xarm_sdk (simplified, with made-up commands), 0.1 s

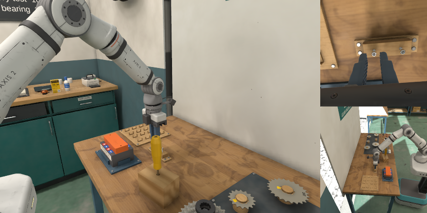R 600 257 66, 1 1 -100, 17 -99 -1, 20. Camera 319 -433 446, 39 87 -31, 91 -42 -3
arm.set_servo_cartesian([600.1, 256.9, 66.3, -179.6, -0.6, 9.6])
arm.set_gripper_position(151)

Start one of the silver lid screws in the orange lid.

arm.set_servo_cartesian([599.4, 255.7, 56.8, -179.6, -0.5, 9.6])
